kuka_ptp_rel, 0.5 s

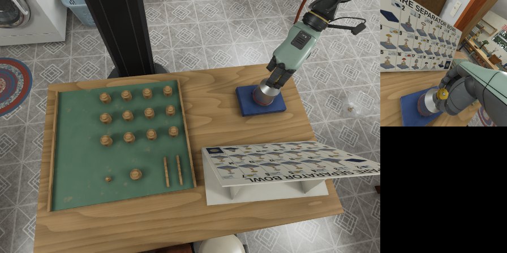R joints -63 56 39 -36 -107 105, 497 545 163, 0 1 -100, 65 -76 -1, 30, tips 19 31 149, 31 79 150, 8 82 150, -13 52 67. Torso joints 737. Base. Camera 821 173 707, -34 11 -94, 15 99 6

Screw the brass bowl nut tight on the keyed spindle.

PTP_REL {A1 0.01, A2 -12.53, A3 24.83, A4 -1.80, A5 6.07, A6 -28.93}
GRIP(44.1)
SET_thumb({thumb_x 0.1, thumb_y -6.6, thumb_z 0.1})
SET_index({index_x 0.3, index_y 8.2, index_z 0.2})
SET_middle({middle_x 0.0, middle_y 6.8, middle_z 0.2})
SET_ring({ring_x 0.0, ring_y -1.0, ring_z 6.1})
